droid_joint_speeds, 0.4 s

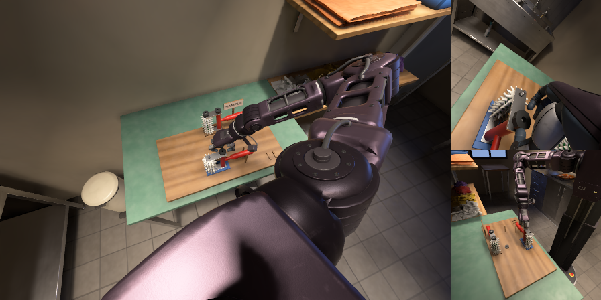R joints 64 82 -105 126 60 -24 0, 332 -220 161, -1 0 -100, 60 80 -1, 20, tips 14 17 90, 14 62 91, 5 37 62, -8 34 55, -18 33 50. Torso joints 808. Base. Head -39 62. Camera 100 -45 710, 37 -30 -88, -64 -77 0

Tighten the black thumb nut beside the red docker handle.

[0.14, -0.25, 0.07, -0.45, 1.77, -0.67, -2.59, 0.75, 0.000, 0.000, 0.000, 0.000, 0.000, 0.000, 0.000, 0.000, 0.000, 0.000, 0.000, 0.000, 0.000, 0.000, 0.000, 0.000, 0.000, 0.000, 0.000, 0.00, 0.00]
